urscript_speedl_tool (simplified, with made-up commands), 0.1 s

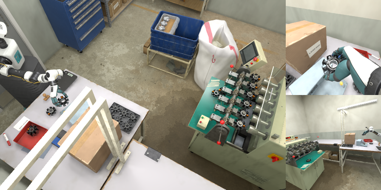R -641 1386 810, 49 84 -24, -36 -6 -93, 80, tips 15 2 125, 21 96 125, 4 97 125, -12 89 122, -27 92 108. Base. Camera 2469, 0 85 53, 100 0 0

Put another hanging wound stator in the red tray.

speedl(in_tool([-0.030, 0.206, -0.062, -0.20, -0.01, 0.15]), a=5)
rq_move(83)
set_thumb([0.000, 0.000, 0.000])
set_index([0.000, 0.000, 0.000])
set_middle([0.000, 0.000, 0.000])
set_ring([0.000, 0.000, 0.000])
set_little([0.000, 0.000, 0.000])
set_base([0.000, 0.000, 0.00])
